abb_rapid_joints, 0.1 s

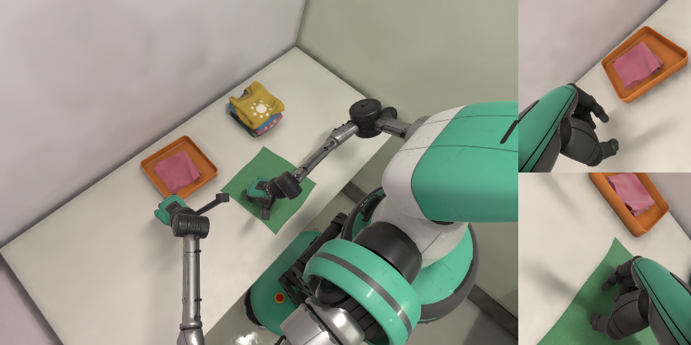R joints 61 20 -94 107 28 -80 80, 361 62 23, -17 -5 -98, 96 22 -17, 21, tips 15 23 124, 15 76 125, 6 43 74, -10 40 66, -21 39 60. L joints 29 78 -37 123 50 -57 43, 459 292 149, -1 -1 -100, -100 8 1, 15, tips 15 -25 125, 15 -68 125, 6 -43 74, -10 -41 66, -22 -39 59. Torso joints 279. Base. Camera 158 403 992, 26 -39 -88, -72 -69 10
T_ROB_R: MoveAbsJ [61.3,19.8,-94.1,106.9,28.0,-80.2,80.2], vmax, fine, tool0;
T_ROB_R: g_MoveTo 21.4;
T_ROB_R: Set_thumb [15.1,23.2,124.3];
T_ROB_R: Set_index [15.5,76.1,125.4];
T_ROB_R: Set_middle [6.2,43.2,74.0];
T_ROB_R: Set_ring [-9.7,40.5,66.0];
T_ROB_R: Set_little [-21.5,38.9,59.6];
T_ROB_L: MoveAbsJ [28.9,78.2,-36.7,123.1,50.5,-56.7,43.1], vmax, fine, tool0;
T_ROB_L: g_MoveTo 15.2;
T_ROB_L: Set_thumb [14.9,-25.5,124.6];
T_ROB_L: Set_index [15.4,-68.2,125.4];
T_ROB_L: Set_middle [6.5,-43.3,74.4];
T_ROB_L: Set_ring [-10.2,-40.6,65.7];
T_ROB_L: Set_little [-21.6,-39.2,59.4];
Set_torso [278.5];
Set_base [0.0,0.0,0.0];

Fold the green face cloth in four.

T_ROB_R: MoveAbsJ [62.2,22.8,-93.3,111.3,27.5,-81.5,80.4], vmax, fine, tool0;
T_ROB_R: g_MoveTo 20.7;
T_ROB_R: Set_thumb [15.2,22.9,124.3];
T_ROB_R: Set_index [15.5,72.1,125.4];
T_ROB_R: Set_middle [6.1,43.2,74.1];
T_ROB_R: Set_little [-21.3,38.9,59.7];
T_ROB_L: MoveAbsJ [27.3,79.2,-37.1,124.7,49.0,-55.3,45.5], vmax, fine, tool0;
T_ROB_L: g_MoveTo 19.6;
T_ROB_L: Set_thumb [14.9,-23.2,124.5];
T_ROB_L: Set_index [15.3,-71.4,125.4];
T_ROB_L: Set_middle [6.4,-43.1,74.2];
T_ROB_L: Set_little [-21.1,-39.4,59.1];
Set_base [0.0,-0.1,0.0];
